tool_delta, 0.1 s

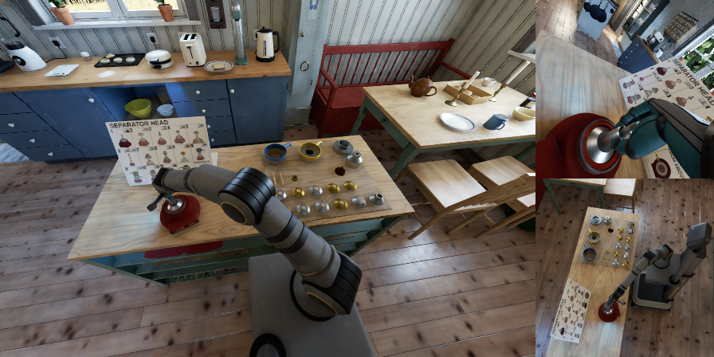R -385 600 373, -2 100 0, -77 -2 64, 13, tips 12 26 104, 20 52 105, 5 51 105. Base. Head -8 52. Camera 725, 0 79 62, 100 0 0

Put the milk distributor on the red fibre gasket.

R500500500500500500487t501505498i499497499m500498499 B500500500
